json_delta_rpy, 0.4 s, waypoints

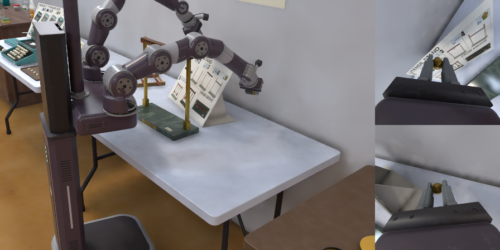R 730 -64 950, 57 54 -62, 68 -74 -2, 24. L 588 212 1114, 56 6 -83, -65 -59 -48, 24. Base. Camera -328 -1590 1622, 39 82 -42, 91 -42 3

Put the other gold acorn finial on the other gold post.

{"right": {"position": {"x": 11.0, "y": -6.3, "z": 40.3}, "rotation": {"roll": 0.7, "pitch": -0.2, "yaw": 0.4}, "grip": 0.00}, "left": {"position": {"x": 0.1, "y": 0.6, "z": 2.9}, "rotation": {"roll": 0.1, "pitch": 0.0, "yaw": 0.0}, "grip": 0.00}}
